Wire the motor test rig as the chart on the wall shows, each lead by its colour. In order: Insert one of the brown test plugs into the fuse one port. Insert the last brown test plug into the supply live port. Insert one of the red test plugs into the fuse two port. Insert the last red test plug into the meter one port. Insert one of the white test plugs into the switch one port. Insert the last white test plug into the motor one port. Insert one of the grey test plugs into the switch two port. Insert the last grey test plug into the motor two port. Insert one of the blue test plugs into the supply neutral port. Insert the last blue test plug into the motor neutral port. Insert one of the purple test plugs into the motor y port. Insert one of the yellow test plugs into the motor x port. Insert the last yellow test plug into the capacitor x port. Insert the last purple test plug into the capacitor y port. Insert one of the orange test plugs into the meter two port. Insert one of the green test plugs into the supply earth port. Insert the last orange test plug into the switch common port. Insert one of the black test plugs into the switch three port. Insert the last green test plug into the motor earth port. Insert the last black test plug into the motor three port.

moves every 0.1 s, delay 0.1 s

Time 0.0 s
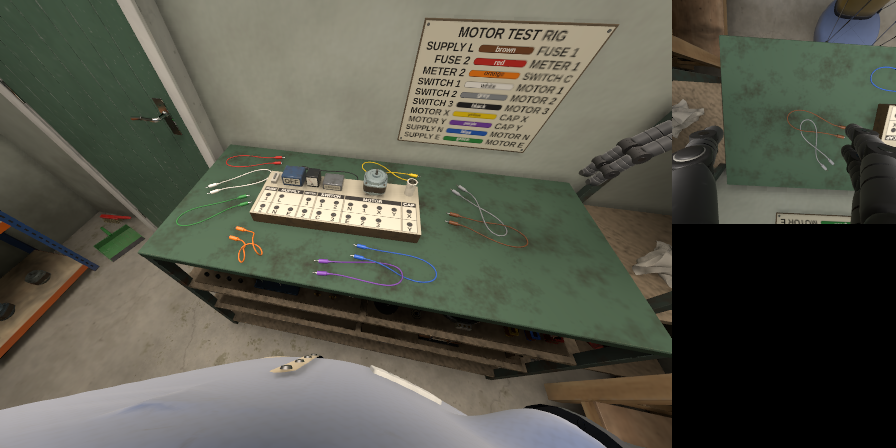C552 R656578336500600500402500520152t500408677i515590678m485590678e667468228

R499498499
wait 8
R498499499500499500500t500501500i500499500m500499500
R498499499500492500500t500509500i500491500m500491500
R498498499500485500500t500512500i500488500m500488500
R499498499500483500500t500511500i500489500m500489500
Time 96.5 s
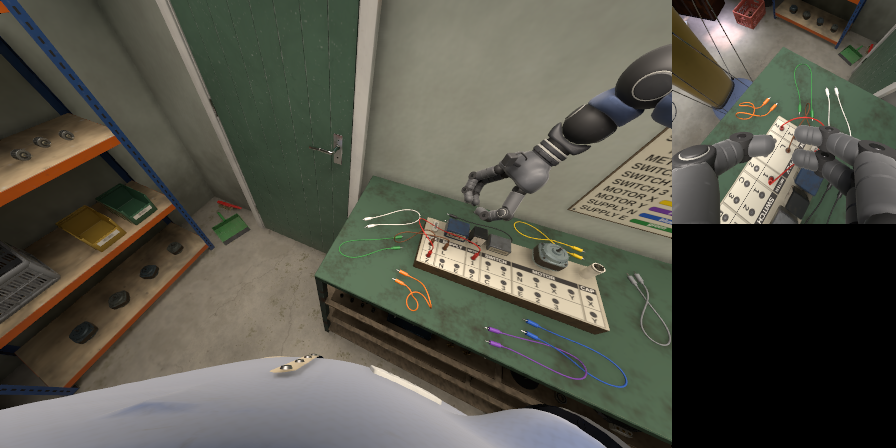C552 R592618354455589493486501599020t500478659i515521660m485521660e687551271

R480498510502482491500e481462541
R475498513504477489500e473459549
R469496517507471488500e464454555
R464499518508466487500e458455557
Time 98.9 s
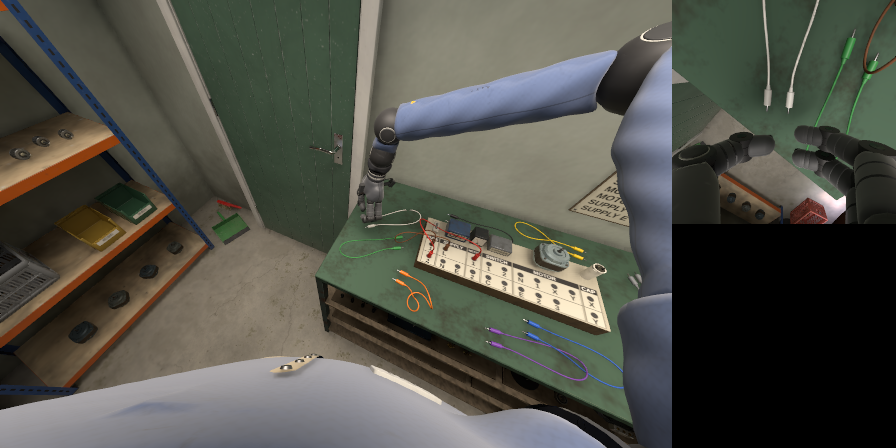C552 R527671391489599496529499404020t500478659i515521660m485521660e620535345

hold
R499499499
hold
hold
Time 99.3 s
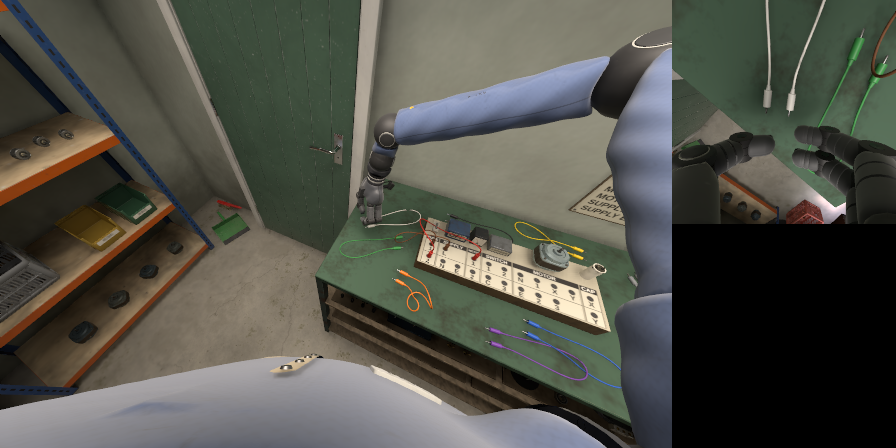C552 R527672391489599496530500405020t500478659i515521660m485521660e620535345

R509506501500501500500
R521513502500503500500
R531521503500504500500
R535526504501505500500
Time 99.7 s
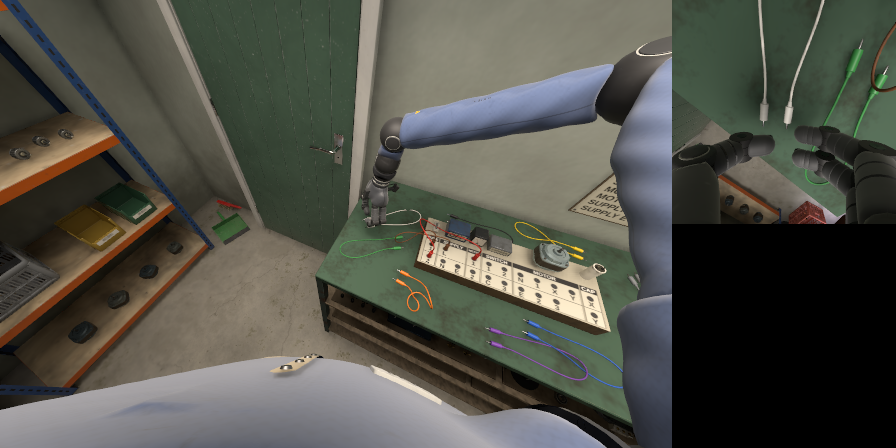C552 R536678392488599496527499404020t500478659i515521660m485521660e625539343

R526526504501504500500
R513523501e503516499
R501515499e498508502
R495507498e495507503
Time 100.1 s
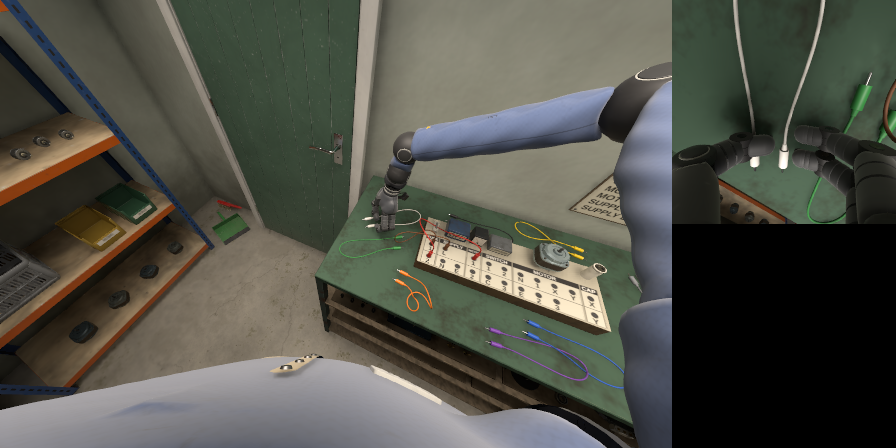C552 R543688393488599497523500403020t500478659i515521660m485521660e628545341

R491503498
R490502497
R493501497
R496501498
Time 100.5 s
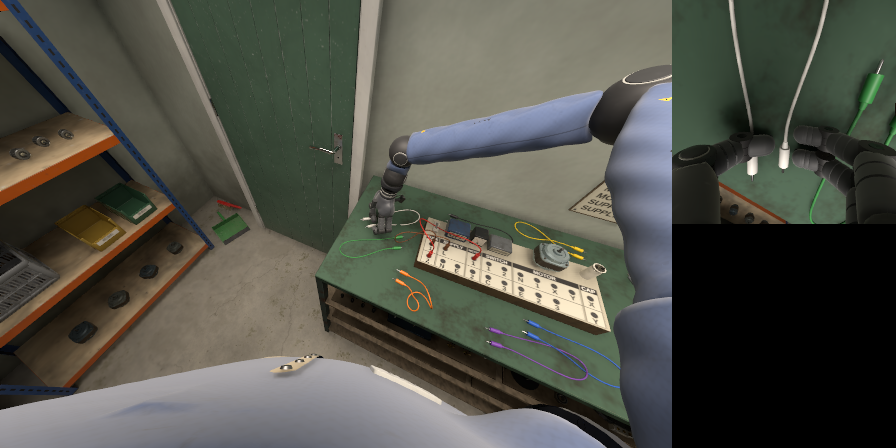C552 R540690393488599497523500403020t500478659i515520659m485521660e627546343

R498501499i500501502
hold
Ri500502503
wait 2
R497501499i500503503
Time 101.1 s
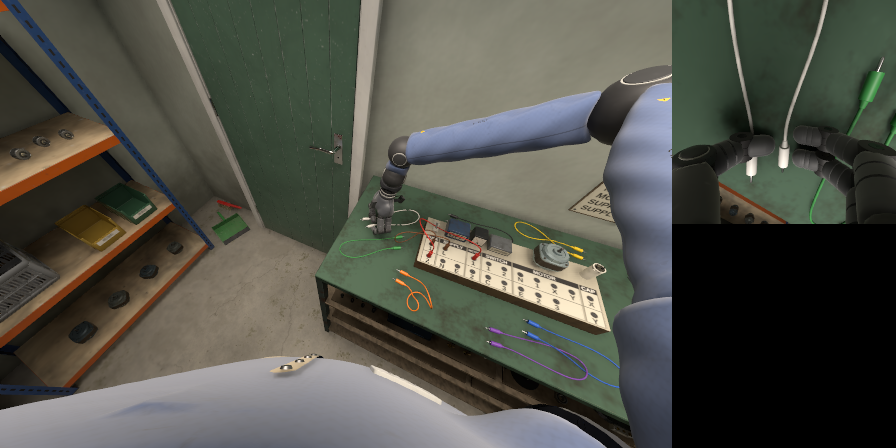C552 R540690393489599497523500403019t500478658i515519659m485521660e626546343

R496500499i500503504
hold
Ri500503504
hold
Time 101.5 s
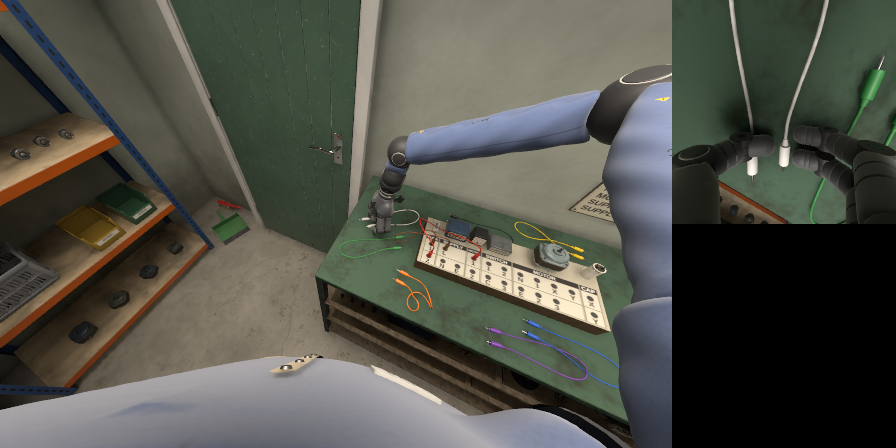C552 R540689393489599497523500403020t500478658i515520659m485521660e626546343

Ri500504504
Rt500504500i500498502m500496500
Rt500505500i500496501m500495500
hold
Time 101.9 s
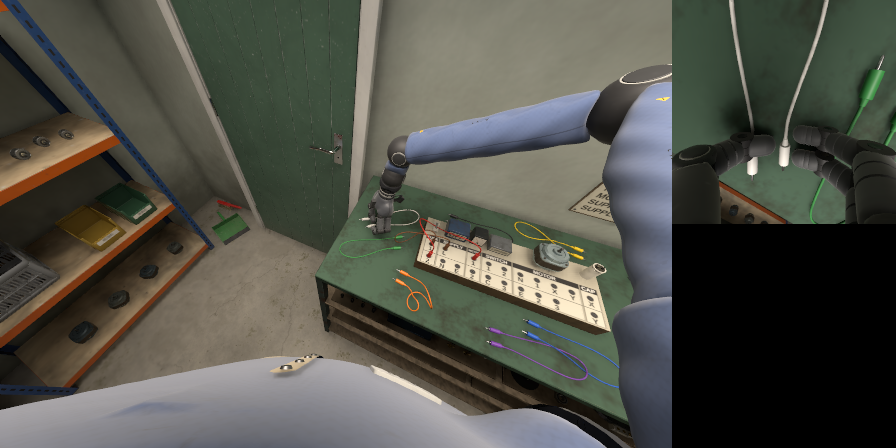C552 R540689393489599497523500403015t500481658i515518659m485518660e626546343

Rt500504500i500496501m500495500
Rt500503500i500496501m500495500
Rt500503500i500496501m500495500
Rt500499500i500496501m500501500
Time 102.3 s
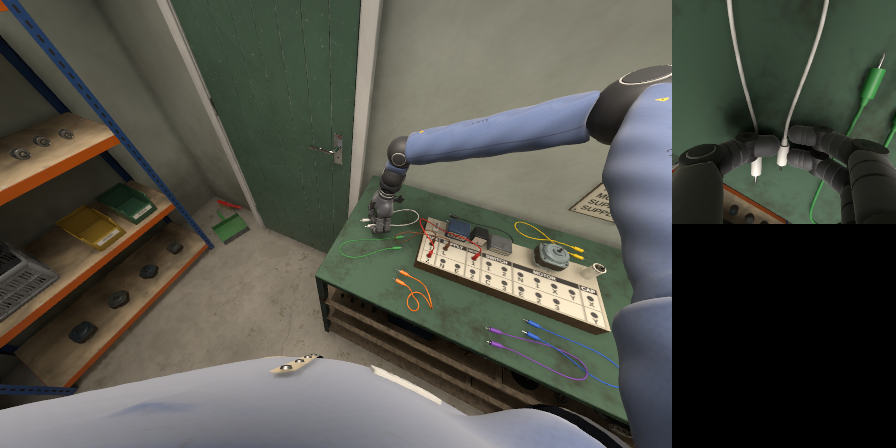C552 R540689393489599497523500403006t500484659i515513659m485513660e626546343

Rt500498500i500496501
Ri500496501
Ri500496501
Ri500496501
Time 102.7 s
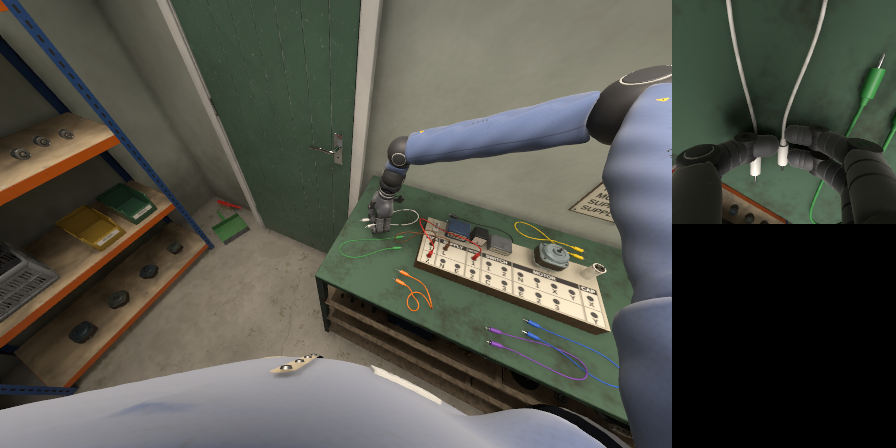C552 R540689393489599497523500403007t500482659i515509659m485515660e626546343

Ri500496501
Ri500496501
Ri500496501
Rt500501500i500501501
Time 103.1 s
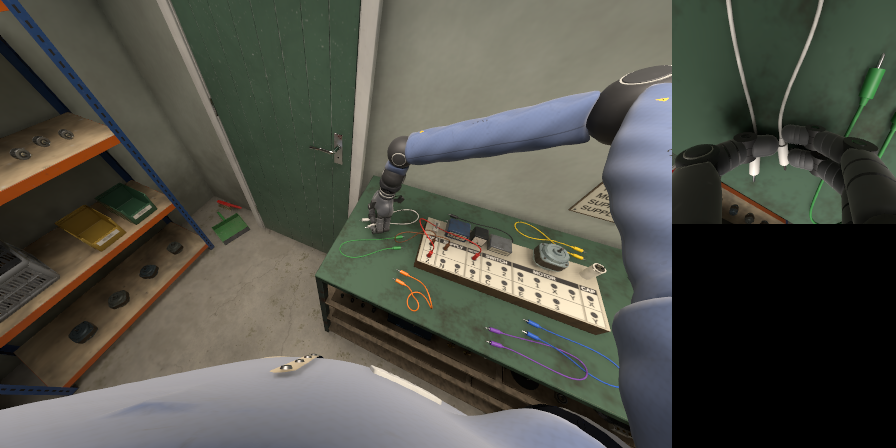C552 R540689393489599497523500403006t500482659i515505659m485515660e626546343

Rt500504499i500499500m500498499
Rm500497499
R498498499t500504498
R498494499i500499500
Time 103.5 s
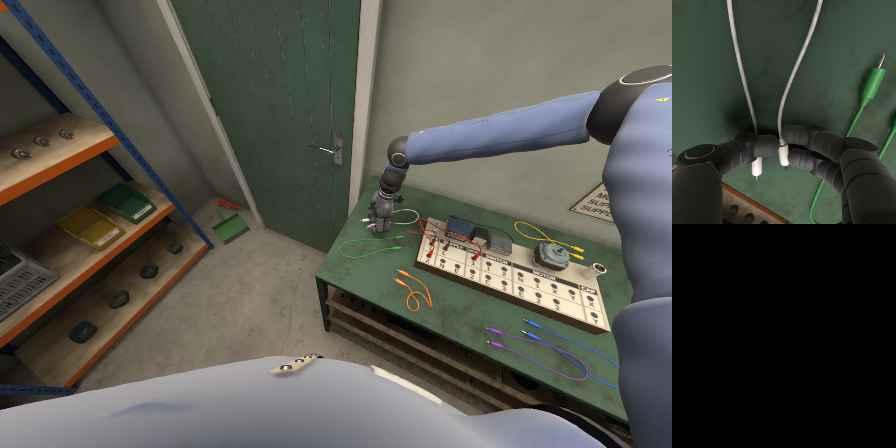C552 R540689393489599497523500403005t500484659i515506659m485515660e626546343

R499488499t500504498i500498499m500496498
R499481500500501500500m500497499
R498470501499505501500t500503499i500498499
R498460502499508502500e511482492
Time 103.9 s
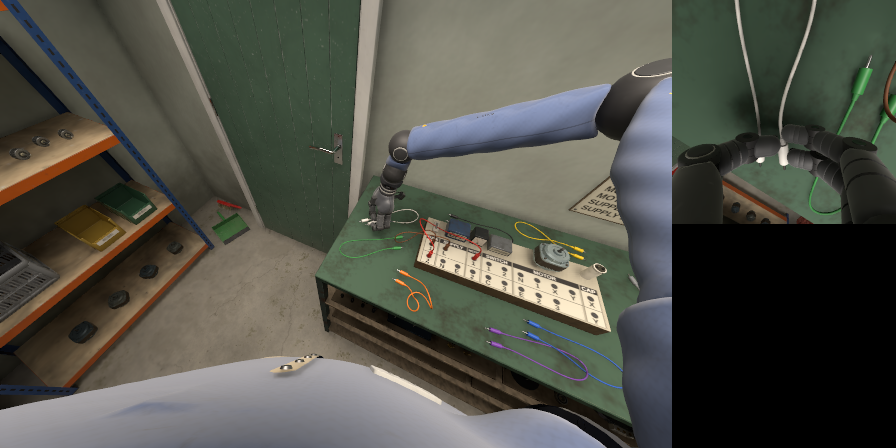C552 R539681393488599497520500402004t500485658i515506660m485515660e628542341

R497449505500510503500e511474490
R495442506499510503500
R495434508499511503500t500503499
R494429509499511503500t500504498i500497498m500496498
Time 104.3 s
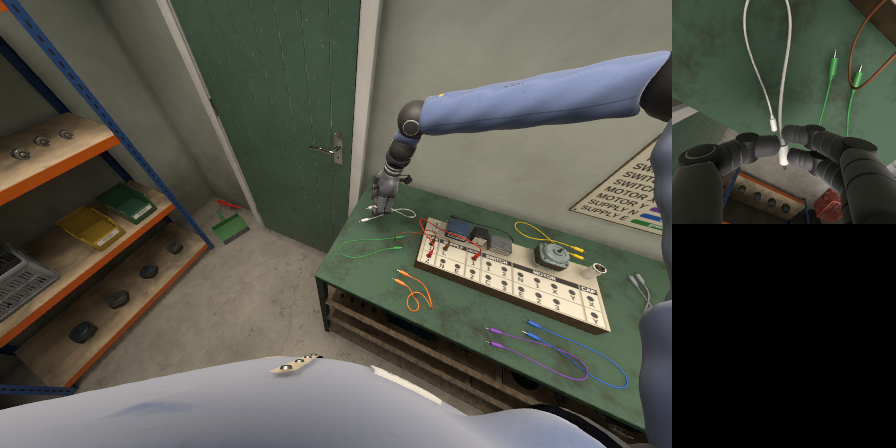C552 R538656396482598500504500400004t500485658i515506660m485515660e634529336

R494424508499511504500e508466486
R494420508500512504500t500505498i500496498m500495498e508464484
R494417509500511503500e505465485
R494417509500511503500t500506497i500495497m500494497e502466486
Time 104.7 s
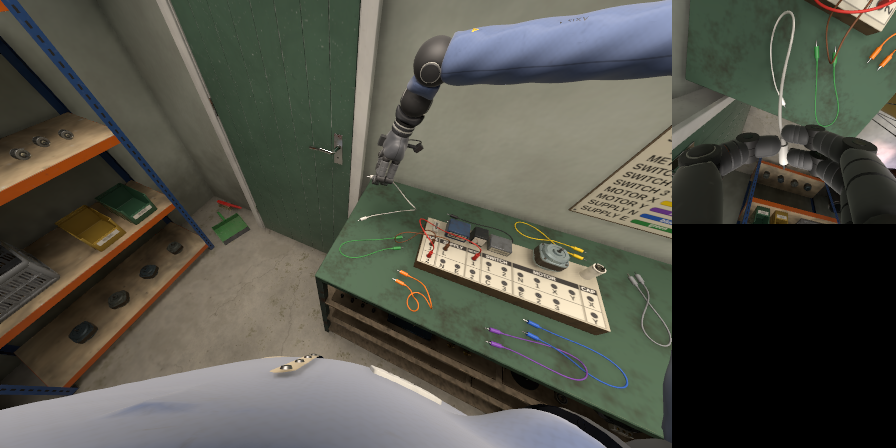C552 R536621400477597504486501401003t500485658i515506660m485514660e637513329

R493416510500512503500e500465485
R494416509500512503500e498465485
R494418508500511503500e497468486
R494419509501511503500e495468487
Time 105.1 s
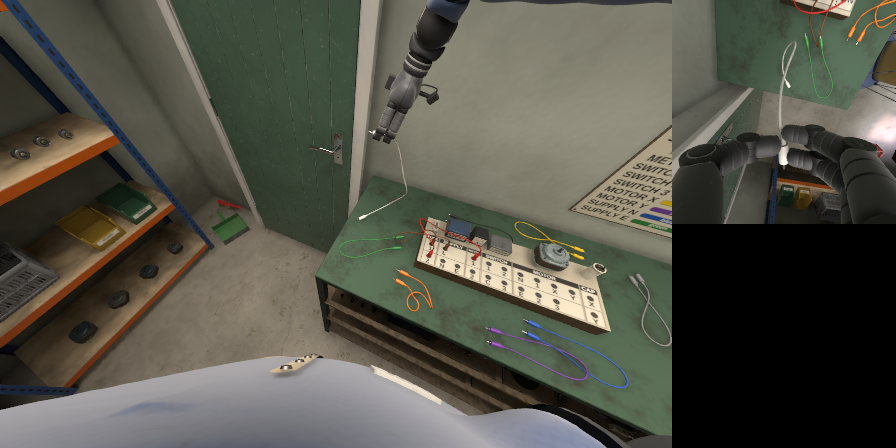C552 R534584405473596509468500405002t500485658i515506660m485514660e637497322

R494423508501511503500e493470487
R495428507501511503500e492472488
R496434507501511503500e492475489
R496438506502511503500e491474489
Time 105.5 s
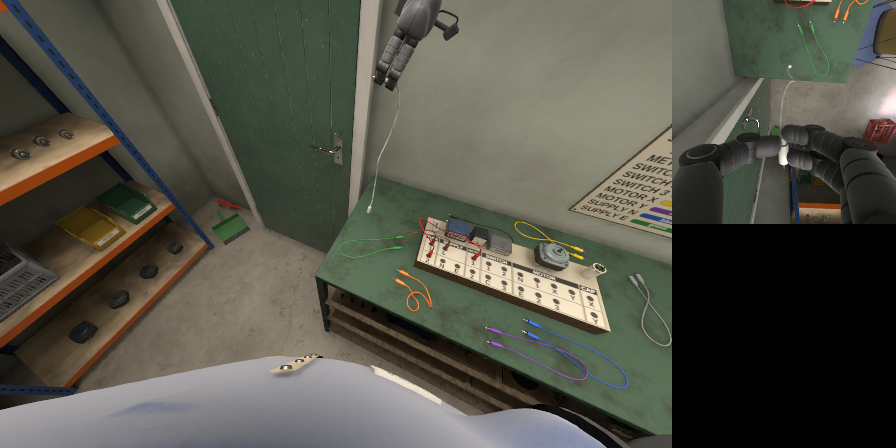C552 R532552408470594516452500412002t500485658i515506660m485514660e633483316

R497447504502511502500e490469484
R498456503502509502500e490468481
R498474501501505501500e494481487
Rt500505498i500495498e498495497
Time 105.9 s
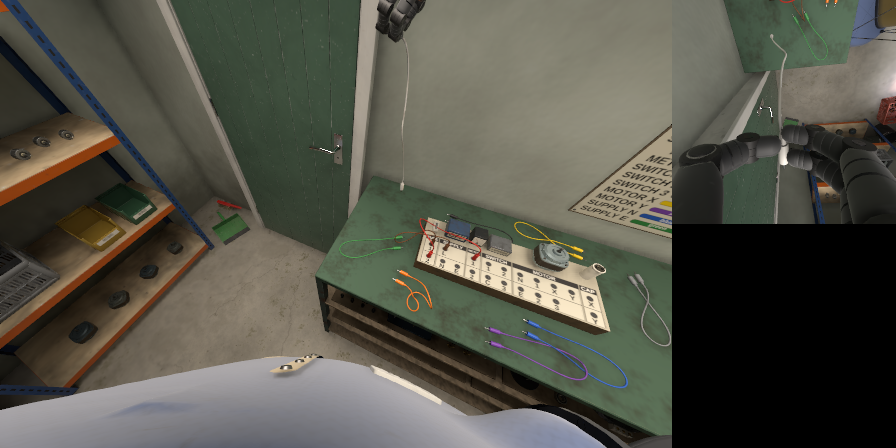C552 R532533410470593522441500419002t500485658i515506660m485514660e629471309

Rt500503499i500497499m500496499
Rm500497499
R499499499
Rm500497498
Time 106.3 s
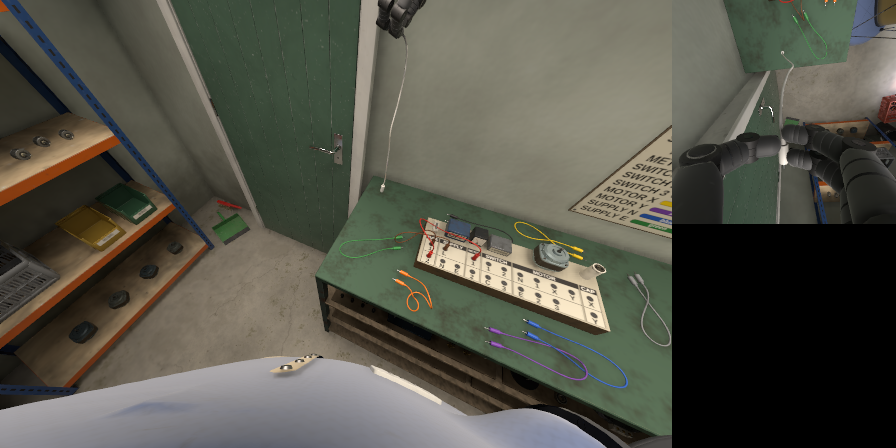C552 R532534411470593522441500419003t500485658i515506661m485514661e629471309

R497497497
R497498497
hold
hold
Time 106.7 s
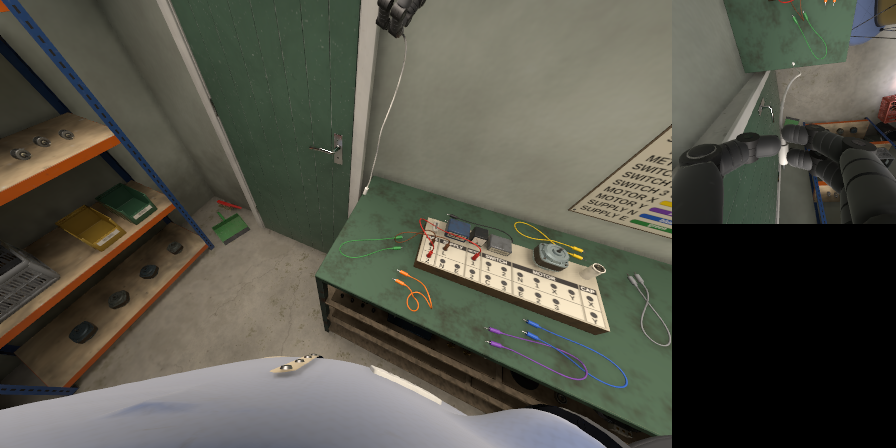C552 R532534410470593522441500419003t500485659i515506661m485514661e629471309

hold
hold
R498498498
B499499500
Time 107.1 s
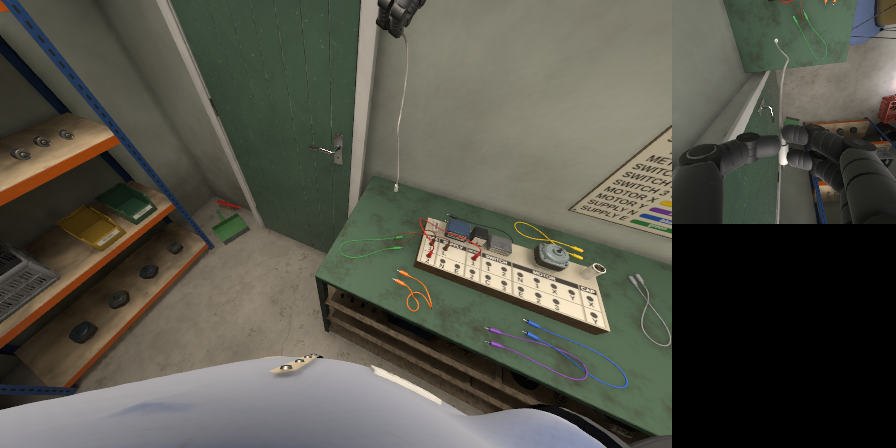C552 R532534410470593522441500419003t500485659i515506661m485514661e629470309

B497494500
B494487500
B491479500
B488473500
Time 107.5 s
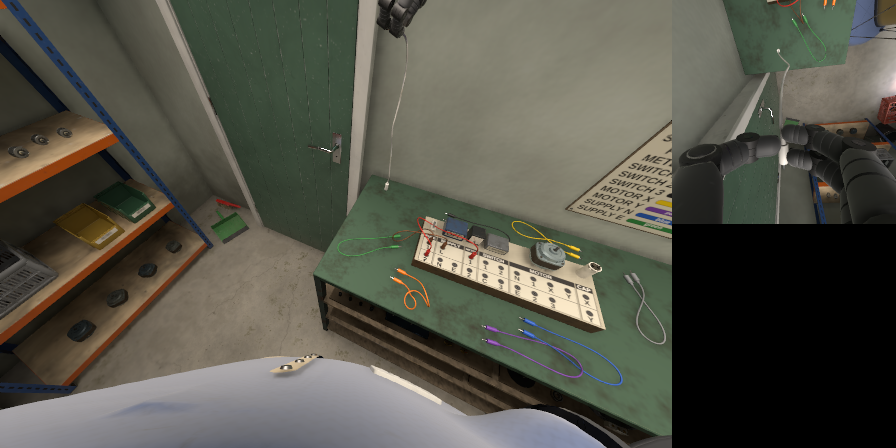C552 R533534410470593522441500419003t500485659i515506661m485514661e631470307

B486467500
B483462500
B481457500
B480454500
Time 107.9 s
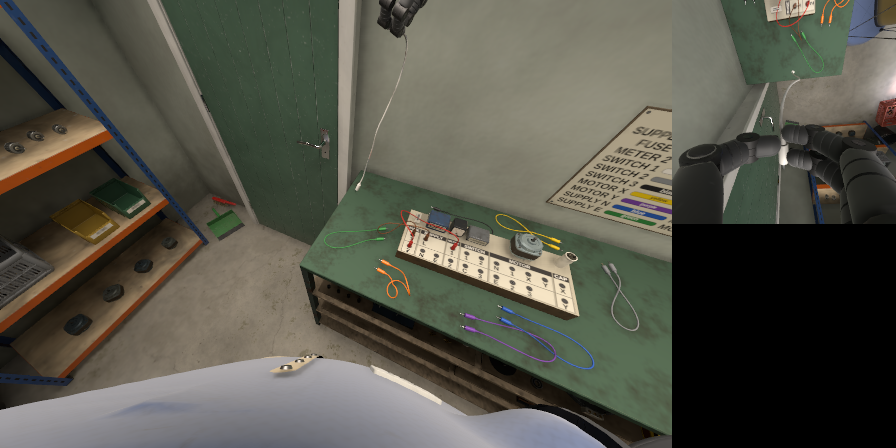C552 R532534410470593522441500419003t500485659i515506661m485514661e630470308

B479452500
B477449500
B477448500
B477449500
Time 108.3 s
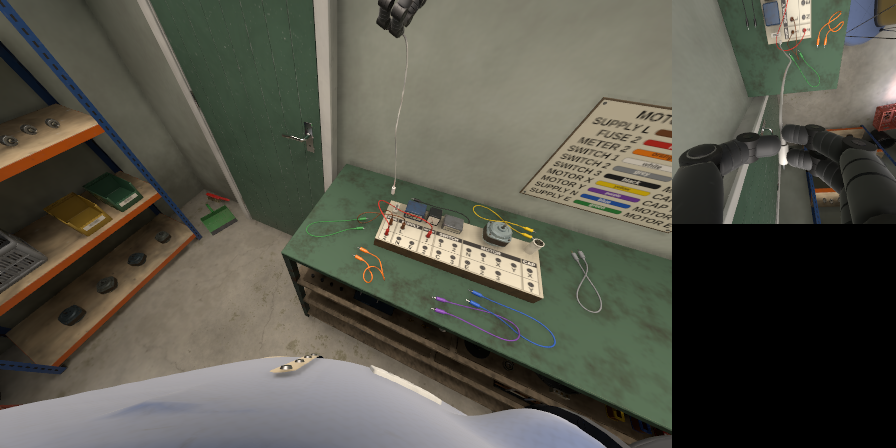C552 R532533410470593522441500419003t500485659i515506661m485514661e629470308

B477450500
B479452500
B480454500
B482459500
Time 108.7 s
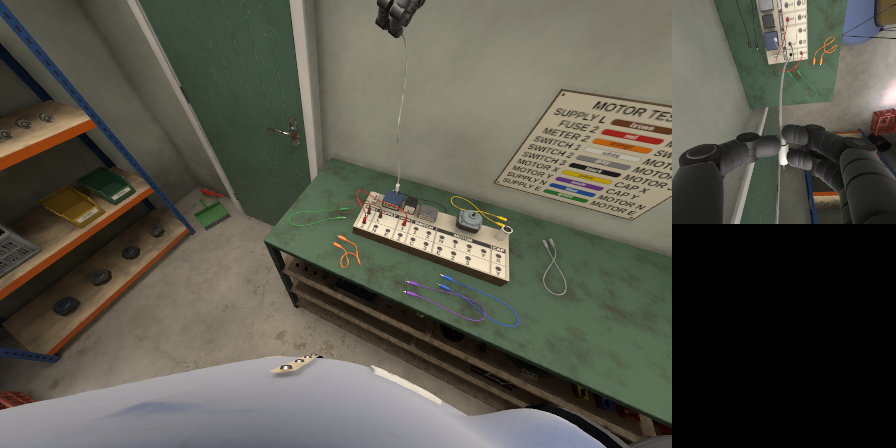C552 R531533410470593522441500419003t500485659i515506661m485514661e628470309

B484464500
B487470499
B489476499
B492482500
